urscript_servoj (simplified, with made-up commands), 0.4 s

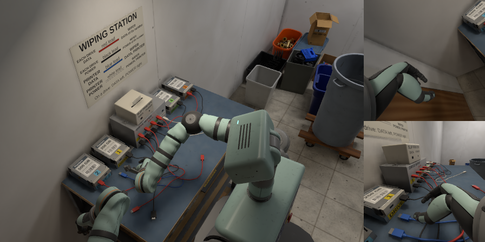R joints 95 16 -103 82 99 -128 -114, 548 -46 75, 74 -1 -67, -2 -100 0, 17, tips 12 19 104, 13 60 106, 5 37 62. L joints 68 83 -45 131 112 -131 128, 421 315 232, -7 16 -98, -91 -42 0, 16, tips 13 -19 104, 13 -59 105, 6 -36 62. Torso joints 287. Base. Camera -31 488 1132, 38 -59 -71, -84 -54 0
right: servoj([1.6512, 0.2739, -1.7919, 1.4369, 1.7213, -2.2405, -1.9983])
right: rq_move(203)
right: set_thumb([0.012, 0.019, 0.104])
right: set_index([0.013, 0.060, 0.106])
right: set_middle([0.005, 0.037, 0.062])
left: servoj([1.1916, 1.4509, -0.7916, 2.2940, 1.9628, -2.2815, 2.2305])
left: rq_move(204)
left: set_thumb([0.013, -0.019, 0.104])
left: set_index([0.013, -0.059, 0.105])
left: set_middle([0.006, -0.036, 0.062])
set_torso([0.287])
set_base([0.000, 0.000, 0.0000])

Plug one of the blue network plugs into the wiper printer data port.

right: servoj([1.6074, 0.2468, -1.8040, 1.3974, 1.6658, -2.2125, -2.0174])
right: rq_move(204)
right: set_middle([0.005, 0.036, 0.062])
left: servoj([1.1893, 1.4523, -0.7894, 2.2943, 1.9616, -2.2787, 2.2278])
left: set_index([0.012, -0.059, 0.105])
left: set_middle([0.006, -0.037, 0.062])
set_base([0.000, 0.000, 0.0001])
